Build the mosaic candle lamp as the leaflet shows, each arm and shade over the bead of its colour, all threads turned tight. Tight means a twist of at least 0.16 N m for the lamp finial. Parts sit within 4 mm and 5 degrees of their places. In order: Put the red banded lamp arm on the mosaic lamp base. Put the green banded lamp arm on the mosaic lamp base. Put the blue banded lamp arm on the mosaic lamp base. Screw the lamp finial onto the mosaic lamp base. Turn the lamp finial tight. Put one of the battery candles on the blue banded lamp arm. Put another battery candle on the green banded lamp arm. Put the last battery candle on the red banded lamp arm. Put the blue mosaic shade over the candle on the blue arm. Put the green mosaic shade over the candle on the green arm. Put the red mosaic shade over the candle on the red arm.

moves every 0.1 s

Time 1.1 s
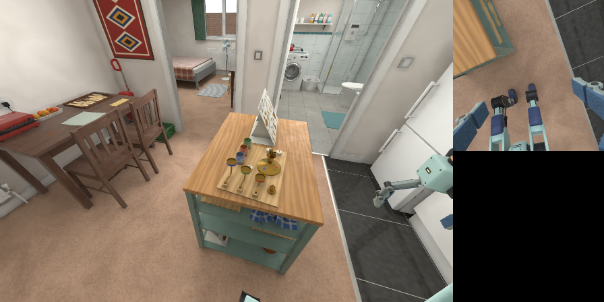C539 R626607310500600500591500459138e561509257

hold
B502502501
B506506502
B512511505
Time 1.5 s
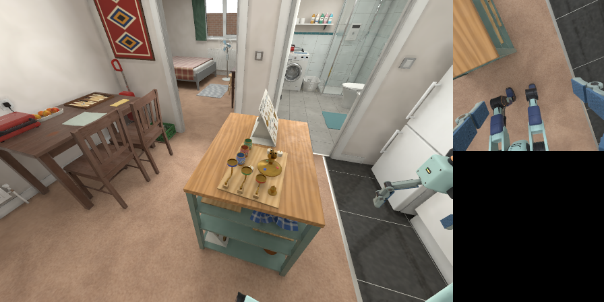C539 R626607310500600500591500459138e561509257

B518517508
B523522510
B527526511
B531530513
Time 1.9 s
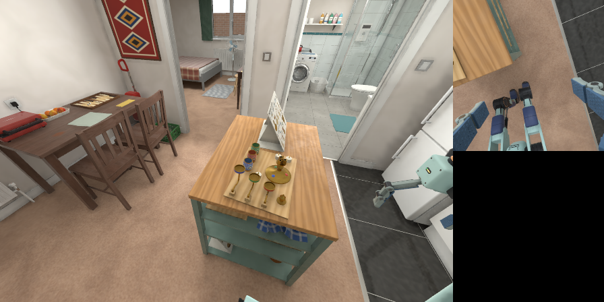C539 R626607310500600500591500459138e562509255

B533533514
B535535515
B536536515
B537536515
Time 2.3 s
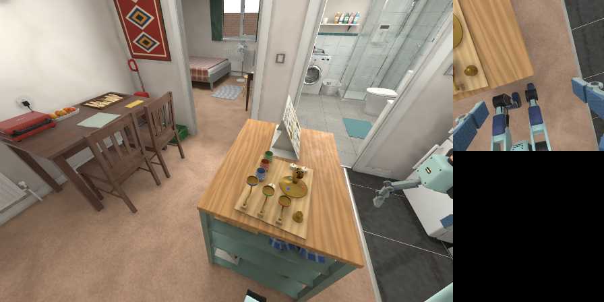C539 R626607310500600500591500459138e561509257

B536535515
B534533515
B531531513
B527526511
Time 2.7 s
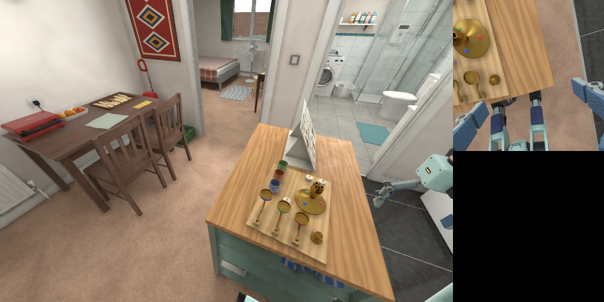C539 R626607310500600500591500459138e562509255

B523522510
B518517508
B512512505
B506506503
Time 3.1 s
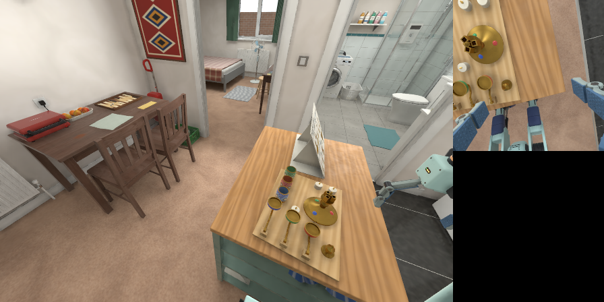C539 R626607310500600500591500459138e561509257

hold
hold
hold
hold
hold
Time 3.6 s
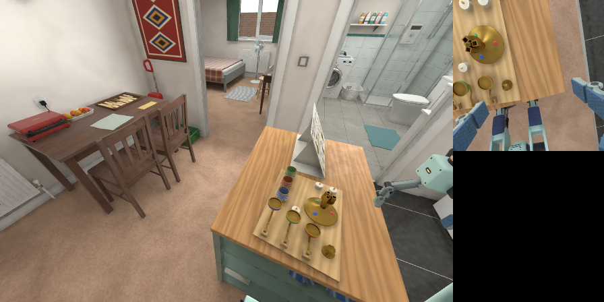C539 R626607310500600500591500459138e561509257

R505503512503493499500
R510506526507486497500
R514510539510479497500
R517512547513474497500
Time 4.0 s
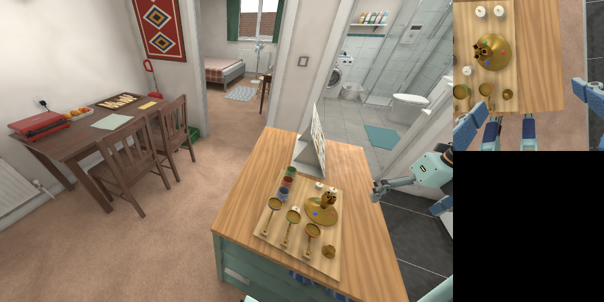C539 R630609321502600510597500478138e565511260

R519512550515472498500
R518512551516472500500
R516511547514475501500
R515510541513478502500
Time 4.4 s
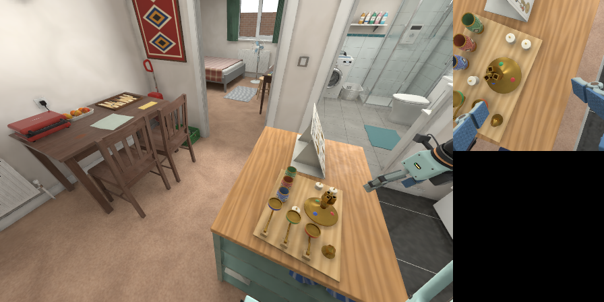C539 R636614340495596528599501514138e579518267

R511507531510483502500
R507505521507489501500
R503502511504494501500
R501501503502498500500
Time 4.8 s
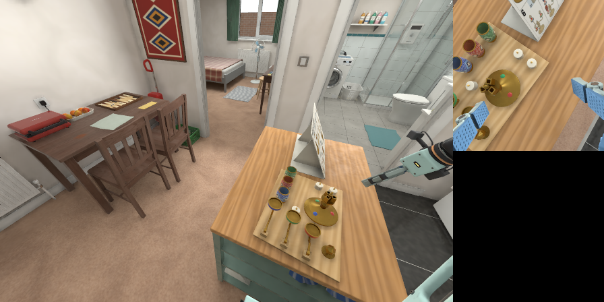C539 R640617352485592537593501537138e588525271

hold
R500499500
R499501499500501500500
R490506494498504499500
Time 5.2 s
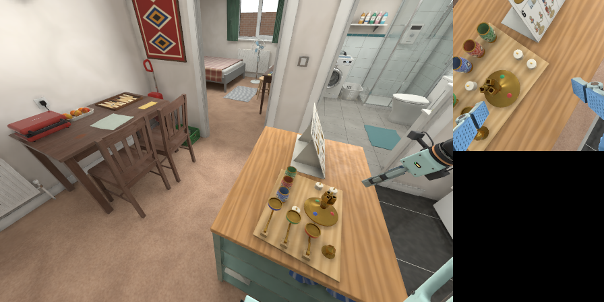C539 R641617352485591538593500537138e588525270

R480512488496509499500
R468517481494513498500
R460523475491517498460
R456524473490518498460
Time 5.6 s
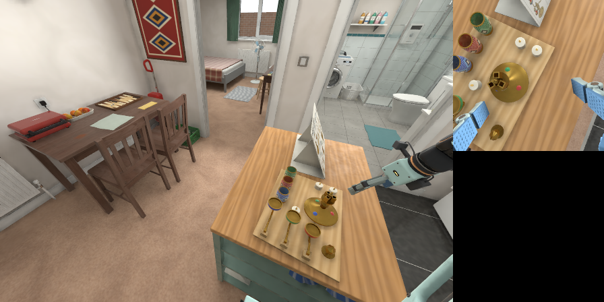C539 R630623346492594533598500522138e576517268

R456525473490518499460
R456526472490518500460
R455526472490519501460
R455525473490519501460
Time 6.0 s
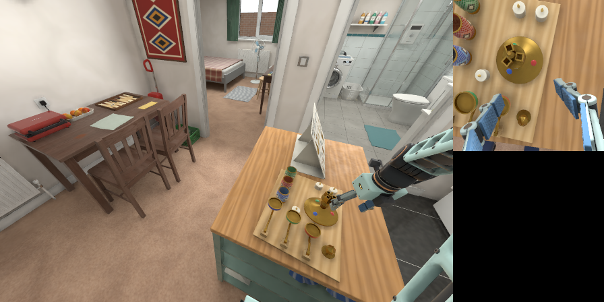C539 R611635334501598520600500494092e563512266

R454526473490519502460
R455526473490519503460
R457525474490518504470
R462522477492516504500
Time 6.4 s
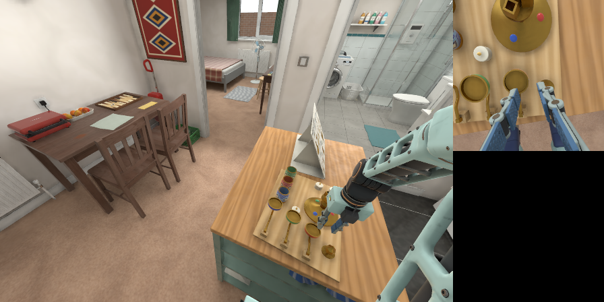C539 R591646322502600505594500465034e556512269

R469519481494513503500
R478517487496509502500
R489514494497504502500
R496508498
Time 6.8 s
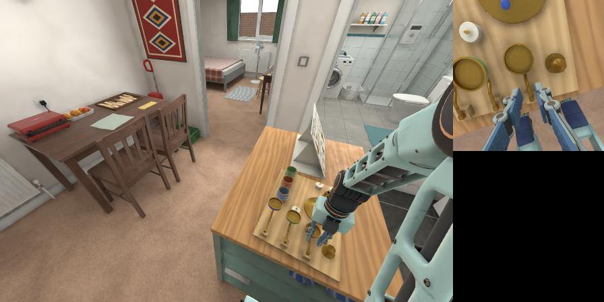C539 R579655315499600497586500450026e555513273

hold
hold
hold
R501511501
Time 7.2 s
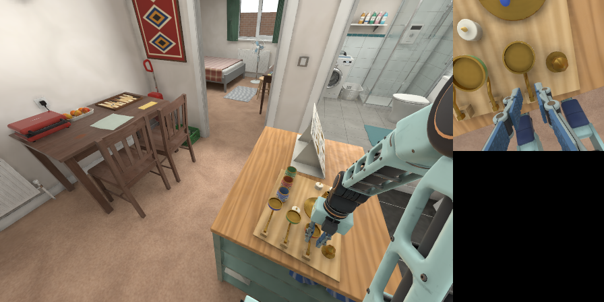C539 R578656314498600496586500450026e555513274

R500523501
R500526500500499500500
R500520500
R500512500
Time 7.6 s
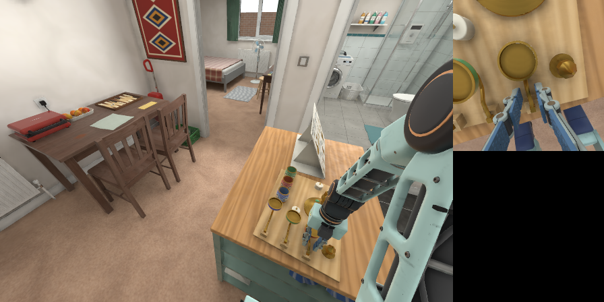C539 R578665315498600496587500450026e559518282

hold
hold
R500499500500500500474
hold
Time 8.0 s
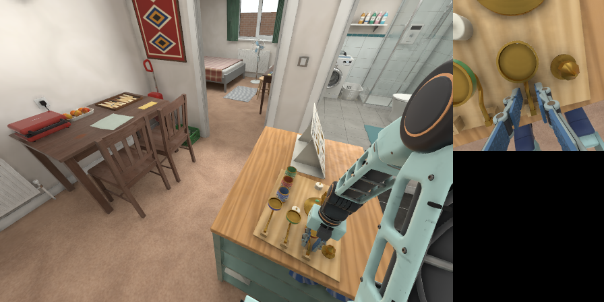C539 R578667315498600496587500451024e559519283

R500500500
hold
hold
hold
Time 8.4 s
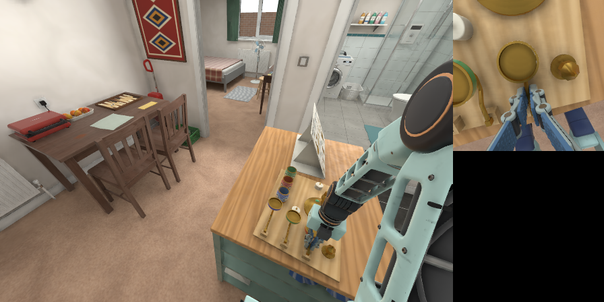C539 R578667315498600496587500451007e559519283

hold
hold
R500490500
R500479500
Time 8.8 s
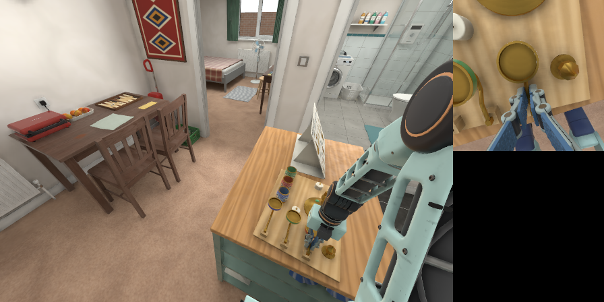C539 R578667315498600496587500451007e558518281

R502468501501502500500
R506463505501507500500
R517464513500519499500
R529469521500530499500
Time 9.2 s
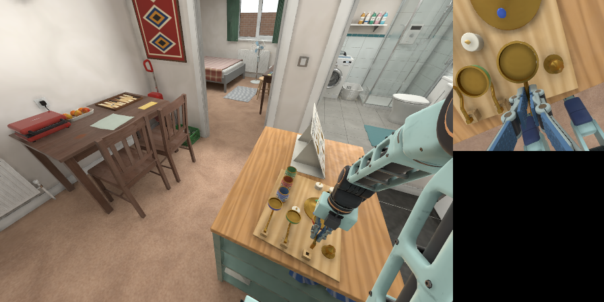C539 R582650318498600497579500439007e554512272

R537475526501537500500
R539479527501541499500
R541480529501543498500
R540481529501542498500
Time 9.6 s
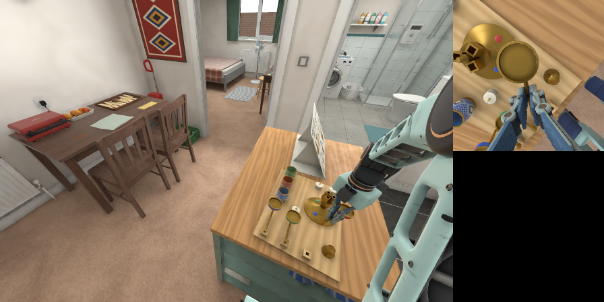C539 R598640329497600499530500405007e557515277

R541481529501543498500
R539482527501541498500
R535483525500536498500
R530486521500531498500
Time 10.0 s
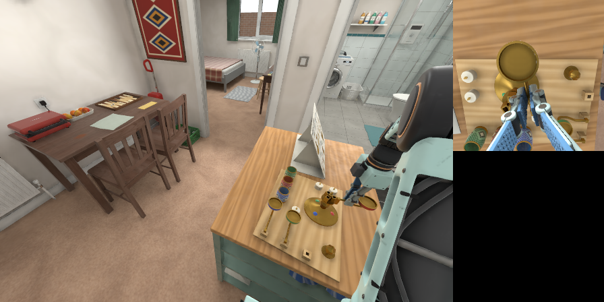C539 R614633340498600500475500403007e560521287

R520496514500521498500
R511503508501512499500
R505504503501505499500
hold
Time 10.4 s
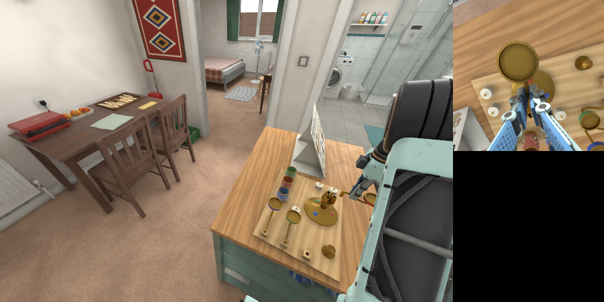C539 R621632345500600500449500414007e562525291

hold
hold
hold
R499500500
R498502501
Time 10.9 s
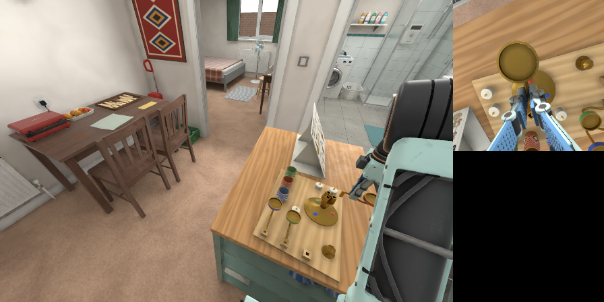C539 R621632345500600501449500414007e562525291

R497503503499499500500
R496503503
R496503502
R496503502500499500500
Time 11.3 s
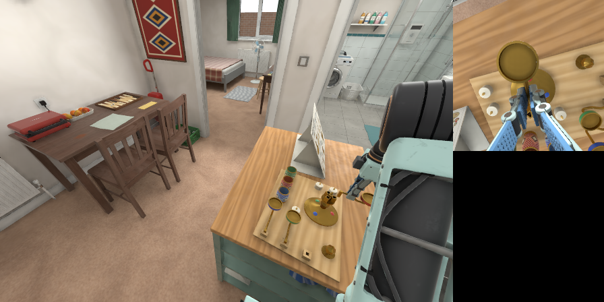C539 R620633346500600500450500413007e562526292

R497503502
R497504502
R498505501
R499505501
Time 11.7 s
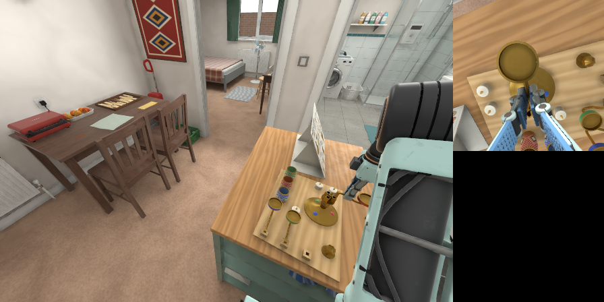C539 R618635347500600500451499413007e561526293

R500504501
R500504500
R500505500
R500505500500500500500
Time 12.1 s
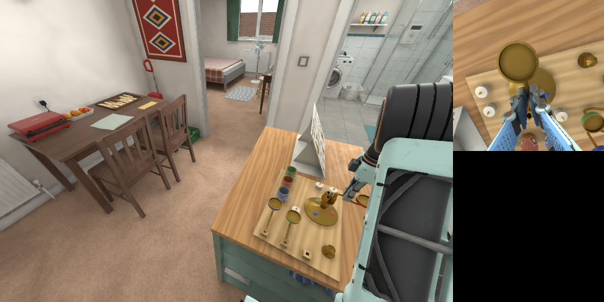C539 R618638347500600500451500413007e562527294

R500505500
R500505499
R500505499
R500505500
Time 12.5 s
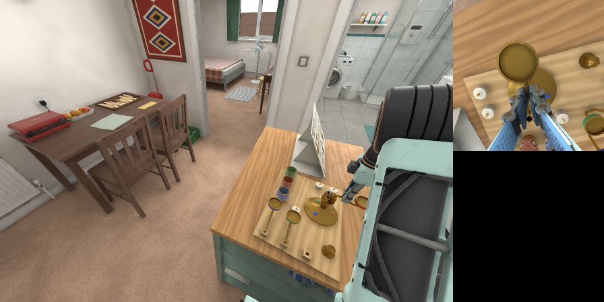C539 R618640347499600500451500413007e562528294

R500505500
R500505500
R500505500
R500505500
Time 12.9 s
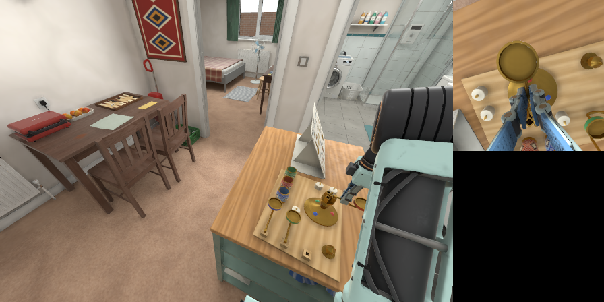C539 R618642347499600500451499413007e563529295

R500500500
hold
hold
hold
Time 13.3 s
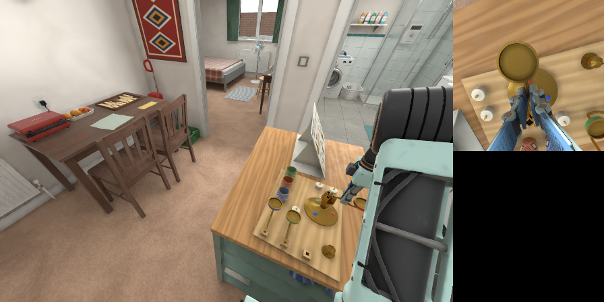C539 R618642347499600500451500413007e563529295

hold
hold
R500500500500500500519
R500500499
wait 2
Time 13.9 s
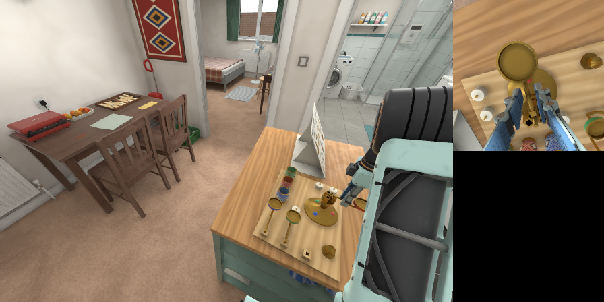C539 R618642347499600500451500413026e563529295

hold
hold
R499486500500499500500
R496471499500497500500
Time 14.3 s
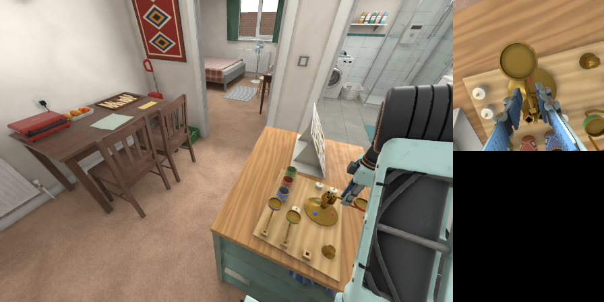C539 R618640347499600500451499413026e562528294

R482463493500486500500
R465467487500474501500
R452483481500464501500
R445500478500457501500
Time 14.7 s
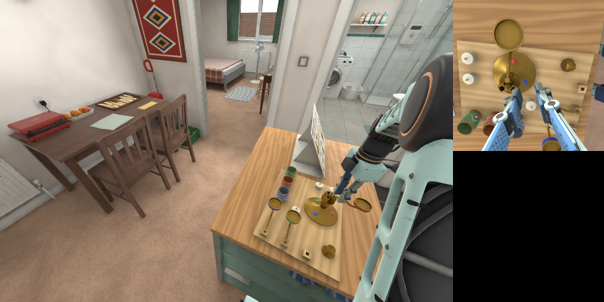C539 R605628342499600501485500401026e555517281

R442509477499455502500
R442509477499455502500
R441510477499455502500
R443513477498456502500
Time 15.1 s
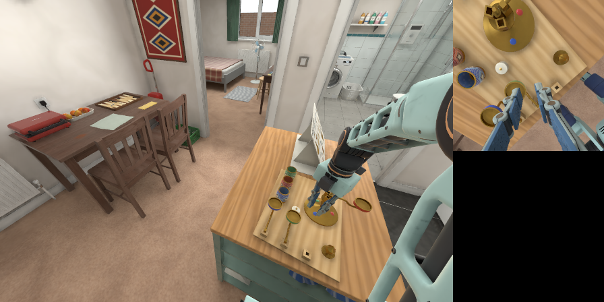C539 R576632330498600499558500419026e549510268

R449524480498460501500
R458536483499468501500
R474543489499480501500
R490543495499491501500
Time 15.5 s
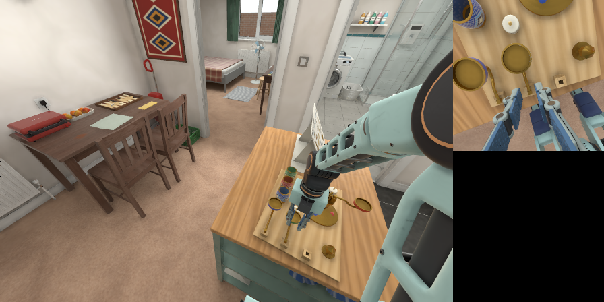C539 R561648324499600496586499449026e546511270

R497535499
R500524500
R500511500
hold
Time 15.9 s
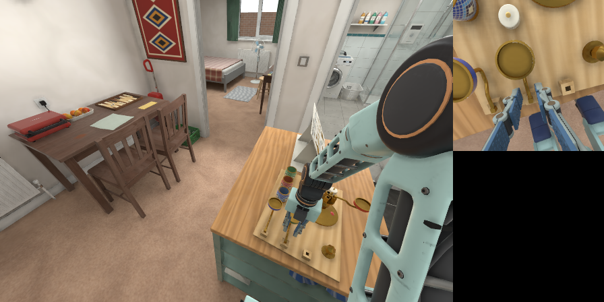C539 R561657324498600496586500450026e548515279

hold
R500510500
R499521501501499500500
R499524501
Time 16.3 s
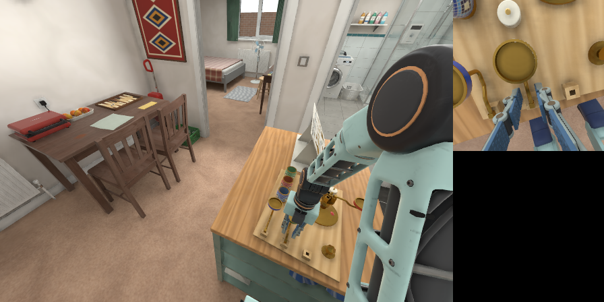C539 R560663324498600497587500450026e549517282

R499519501500499500500
R499511501
hold
hold
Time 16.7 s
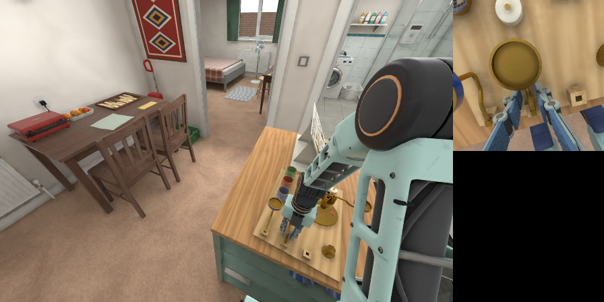C539 R560667325498600496587500451026e550520287

R500500499500500500474
hold
hold
hold
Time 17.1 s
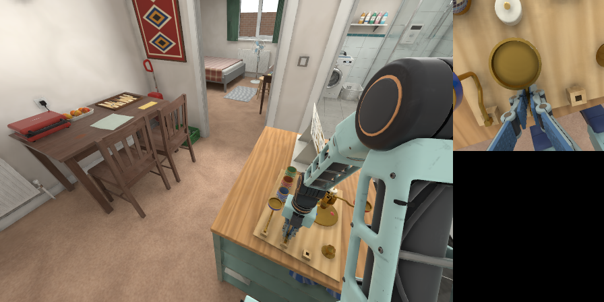C539 R560667325498600496587500451008e550520287

hold
hold
hold
hold
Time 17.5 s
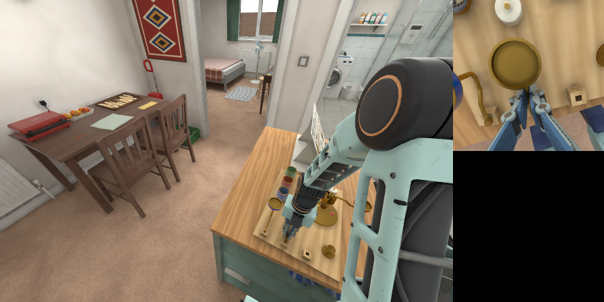C539 R560667325498600496587500451007e550520287

R500489500
R501478501
R503467503500499500500
R507462506500498500500
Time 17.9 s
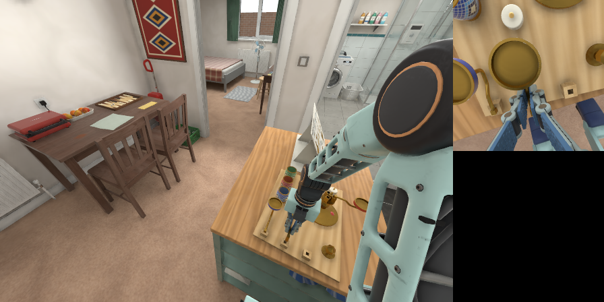C539 R561656325498600496588500452007e548516280

R517463516501495500500
R528468526501491500500
R534475532500489500500
R536480534501489499500
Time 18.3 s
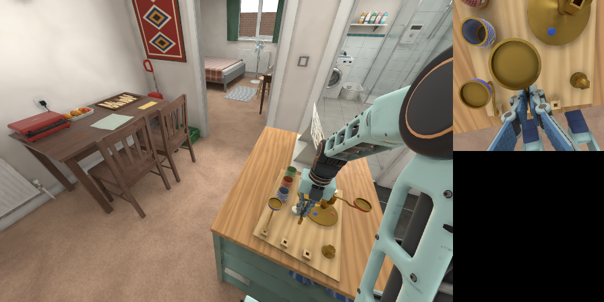C539 R573643337498600497593501464007e551514276

R538481535501488499500
R538481535501488499500
R537481534502488499500
R537480534502488499500
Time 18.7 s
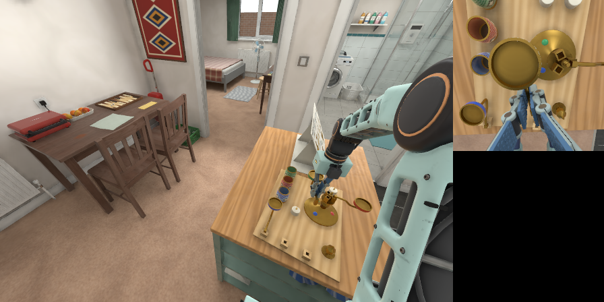C539 R590634352499600498598501482007e558519283

R537481534502488499500
R537482535502488499500
R533489531502490500500
R526498525502492500500
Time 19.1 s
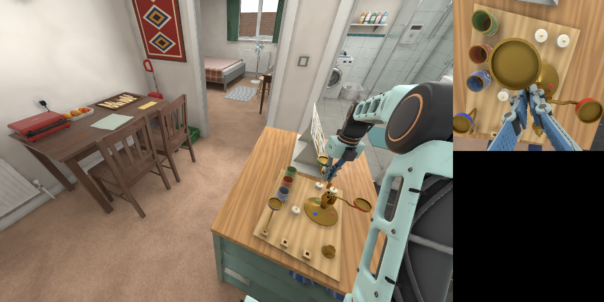C539 R605628366499600499600501498007e566527292

R515509515501495499500
R506514505501498499500
R501510501
hold
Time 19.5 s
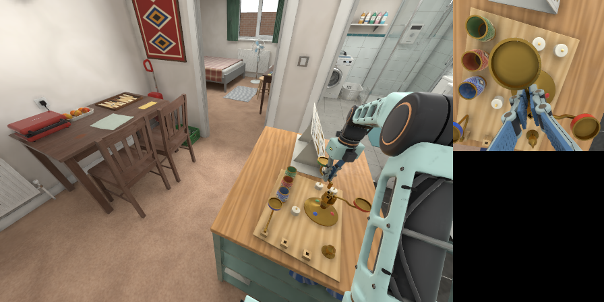C539 R608633368500600500600500502007e570531295

hold
hold
R500501498
R500502496
R500502495
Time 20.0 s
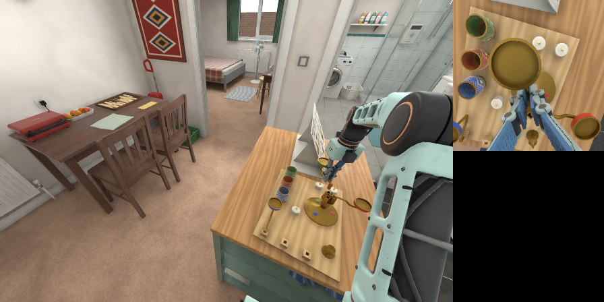C539 R607633367500600500600500501007e569531295

R501502496
R501503496
R500504496
R500504497500500499500
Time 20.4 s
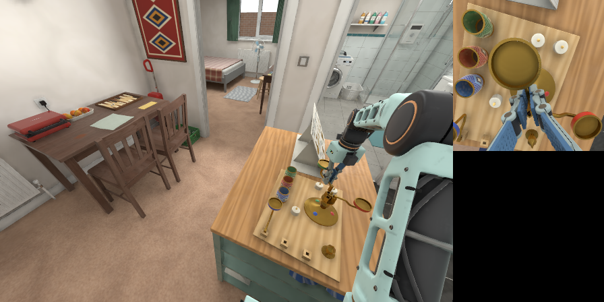C539 R608635366500600500600500501007e570530294

R500504499
R500505500
R500505500
R500505499
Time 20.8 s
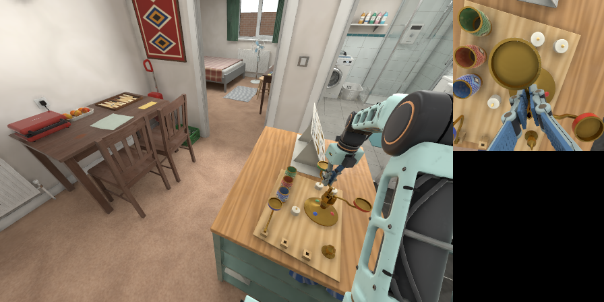C539 R608637365501600500600499501007e569531295

R500505500
R500505500
R500505500
R500505500500500500500
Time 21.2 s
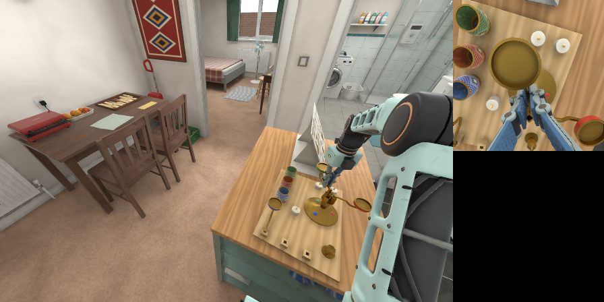C539 R608640365501600500600499501007e570531295

R500505500
R500505500
R500505500
R500505500
